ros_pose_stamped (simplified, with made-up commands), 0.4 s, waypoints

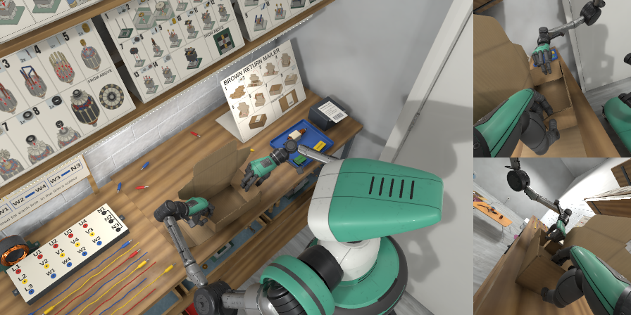R 498 -105 51, 13 46 -88, 15 86 48, 42, tips 15 19 124, 24 75 125, 6 77 126, -11 41 64, -21 39 59. L 505 113 46, -26 -19 -95, -17 97 -14, 0, tips 18 -36 107, 20 -51 106, 7 -45 63, -10 -44 56, -22 -42 51. Base. Camera -110 576 1410, 44 -43 -79, -69 -73 1
right_pose: {position: {x: 0.4976, y: -0.1052, z: 0.0512}, orientation: {x: 0.092, y: 0.964, z: 0.243, w: 0.047}}
right_gripper: {position: 0.0420}
right_thumb: {thumb_x: 0.0148, thumb_y: 0.0190, thumb_z: 0.1243}
right_index: {index_x: 0.0243, index_y: 0.0752, index_z: 0.1252}
right_middle: {middle_x: 0.0063, middle_y: 0.0768, middle_z: 0.1257}
right_ring: {ring_x: -0.0105, ring_y: 0.0406, ring_z: 0.0643}
right_little: {little_x: -0.0215, little_y: 0.0392, little_z: 0.0593}
left_pose: {position: {x: 0.5045, y: 0.1134, z: 0.0457}, orientation: {x: 0.076, y: -0.984, z: 0.084, w: 0.136}}
left_gripper: {position: 0.0000}
left_thumb: {thumb_x: 0.0176, thumb_y: -0.0362, thumb_z: 0.1068}
left_index: {index_x: 0.0197, index_y: -0.0505, index_z: 0.1064}
left_middle: {middle_x: 0.0068, middle_y: -0.0448, middle_z: 0.0627}
left_ring: {ring_x: -0.0101, ring_y: -0.0436, ring_z: 0.0559}
left_little: {little_x: -0.0220, little_y: -0.0416, little_z: 0.0509}
base: {forward: 0.0000, left: 0.0000, turn_left: 0.000}

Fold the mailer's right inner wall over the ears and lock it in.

right_pose: {position: {x: 0.4966, y: -0.1049, z: 0.0393}, orientation: {x: 0.093, y: 0.975, z: 0.198, w: 0.022}}
right_gripper: {position: 0.0372}
right_thumb: {thumb_x: 0.0148, thumb_y: 0.0232, thumb_z: 0.1243}
right_index: {index_x: 0.0232, index_y: 0.0748, index_z: 0.1251}
right_middle: {middle_x: 0.0063, middle_y: 0.0752, middle_z: 0.1247}
right_ring: {ring_x: -0.0095, ring_y: 0.0404, ring_z: 0.0663}
right_little: {little_x: -0.0213, little_y: 0.0392, little_z: 0.0591}
left_pose: {position: {x: 0.5045, y: 0.1135, z: 0.0398}, orientation: {x: 0.076, y: -0.983, z: 0.082, w: 0.144}}
left_thumb: {thumb_x: 0.0205, thumb_y: -0.0512, thumb_z: 0.1000}
left_index: {index_x: 0.0234, index_y: -0.0345, index_z: 0.0907}
left_middle: {middle_x: 0.0068, middle_y: -0.0449, middle_z: 0.0627}
left_ring: {ring_x: -0.0102, ring_y: -0.0437, ring_z: 0.0555}
left_little: {little_x: -0.0216, little_y: -0.0417, little_z: 0.0513}
base: {forward: 0.0001, left: 0.0002, turn_left: 0.000}
